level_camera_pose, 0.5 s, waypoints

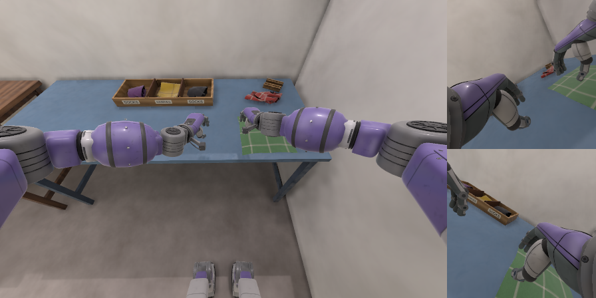R 92 483 481, -17 95 26, -14 -28 95, 47, tips 15 16 124, 21 78 125, 4 78 125, -12 78 122. L -80 468 441, 21 89 40, -14 43 -89, 34, tips 15 -22 124, 21 -71 125, 4 -72 125, -12 -72 122. Base. Head 0 54. Camera 601, 0 81 59, 100 0 0
R523621370483595526486472595047t500500500i500500500m500500500r500500500 L480617360521589540486543411034t500500500i500500500m500500500r500500500 B500500500 E500500

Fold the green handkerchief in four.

R528626375490598519489480597062t500493500i500506500m500506500r500506500 L476619356518586547489549414038t500502500i500499500m500499500r500497500
